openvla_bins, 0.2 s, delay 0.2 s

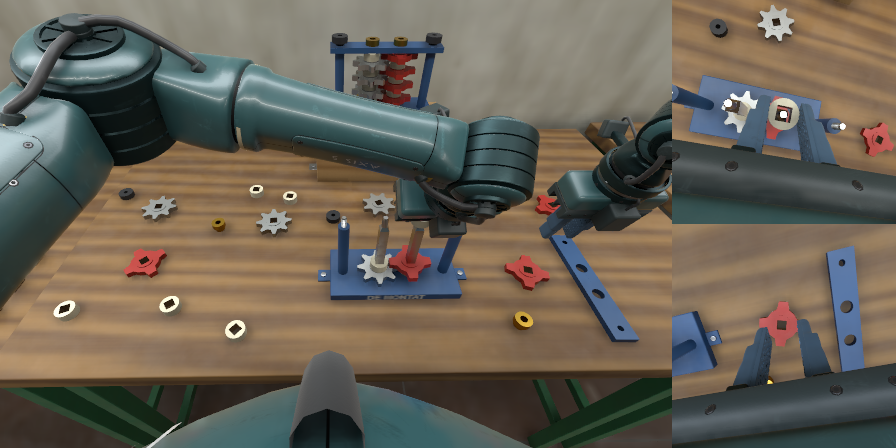R 352 9 505, 0 49 87, 100 -1 0, 28. L 126 -15 468, -1 16 99, 100 -2 1, 29. Base. Camera 480, 0 -70 -72

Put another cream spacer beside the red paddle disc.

128 128 128 128 128 128 64 128 143 143 128 128 128 0 128 128 128
